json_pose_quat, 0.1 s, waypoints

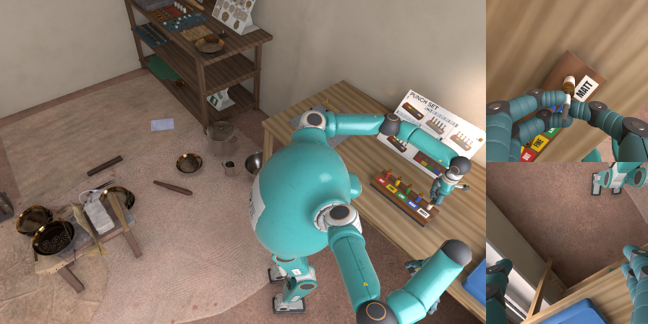R 277 -403 239, 0 0 -100, 0 100 0, 126, tips 0 -75 146, 12 74 147, -12 74 147. L 556 -5 131, 4 6 -100, -42 -91 -7, 0, tips 0 9 130, 12 -9 132, -12 -1 128. Base. Camera -325 -768 1306, 5 66 -75, 100 -8 0
{"right": {"position": [0.277, -0.403, 0.239], "rotation": [0.001, -0.001, -1.000, -0.001], "gripper": 0.126, "thumb": [0.000, -0.075, 0.146], "index": [0.012, 0.074, 0.147], "middle": [-0.012, 0.074, 0.147]}, "left": {"position": [0.556, -0.005, 0.131], "rotation": [0.033, -0.976, 0.215, -0.013], "gripper": 0.000, "thumb": [0.000, 0.009, 0.130], "index": [0.012, -0.009, 0.132], "middle": [-0.012, -0.001, 0.128]}, "base": [0.000, 0.000, 0.000]}

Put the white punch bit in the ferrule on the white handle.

{"right": {"position": [0.277, -0.402, 0.239]}, "left": {"position": [0.556, -0.005, 0.123], "rotation": [0.028, -0.976, 0.215, -0.015], "thumb": [0.000, 0.002, 0.126], "index": [0.012, 0.001, 0.124], "middle": [-0.012, 0.000, 0.127]}, "base": [0.000, 0.001, 0.000]}
